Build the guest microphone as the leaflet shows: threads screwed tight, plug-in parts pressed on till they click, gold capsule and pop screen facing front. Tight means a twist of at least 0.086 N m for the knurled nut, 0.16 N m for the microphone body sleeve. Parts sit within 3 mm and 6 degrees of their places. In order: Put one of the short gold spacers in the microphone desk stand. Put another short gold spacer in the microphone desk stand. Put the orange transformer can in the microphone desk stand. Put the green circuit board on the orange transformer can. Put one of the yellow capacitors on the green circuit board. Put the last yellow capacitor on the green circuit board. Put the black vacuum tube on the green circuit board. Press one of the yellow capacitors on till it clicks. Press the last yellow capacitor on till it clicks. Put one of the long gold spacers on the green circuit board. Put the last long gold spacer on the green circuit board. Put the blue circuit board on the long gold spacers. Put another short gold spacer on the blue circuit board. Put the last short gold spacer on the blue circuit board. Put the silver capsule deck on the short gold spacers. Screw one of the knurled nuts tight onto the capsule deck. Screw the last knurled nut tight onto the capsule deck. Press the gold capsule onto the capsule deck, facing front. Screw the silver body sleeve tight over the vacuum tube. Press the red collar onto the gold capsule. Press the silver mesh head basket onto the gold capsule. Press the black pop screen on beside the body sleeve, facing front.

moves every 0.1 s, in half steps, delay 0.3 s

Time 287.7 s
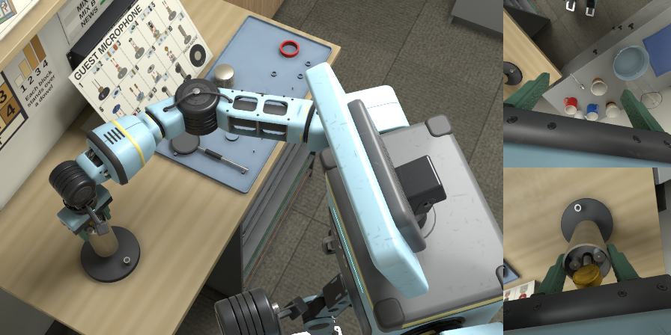C561 R408825390500600499433499426059e469770440 L496757305500600500526500403110e527738245

R501500498500490500500
hold
hold
R501500498500510500500
R500500500500520500500
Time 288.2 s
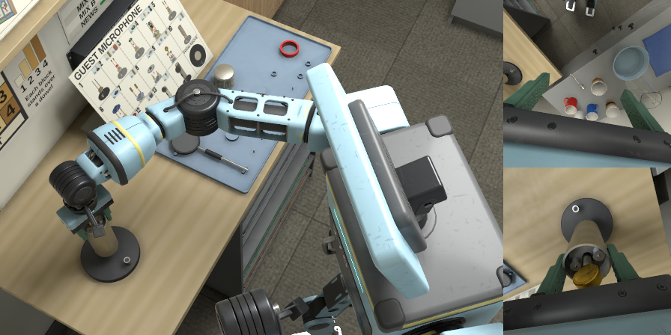C561 R408825390500600500431499428059e469770440 L497757305500600500526500403110e527738245

R500500500500516500500
hold
hold
R501500498500502500512
hold
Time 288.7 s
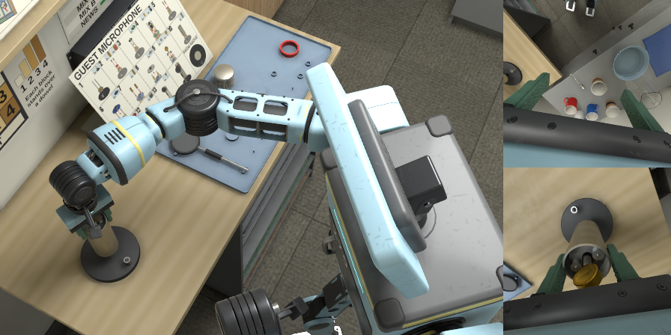C561 R408825390500600500425499434059e469770440 L497757305500600500526500403110e527738245

hold
hold
hold
hold
R499476502
R500450500
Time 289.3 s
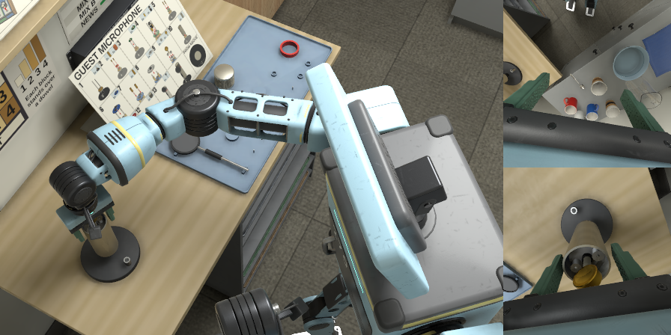C561 R408825390500600500425499434071e469770440 L497757305500600500526500403110e527738245

R500430500
R502426501e499460496
R500420500e500456494
R505426506e503462499
R527458536500498500500
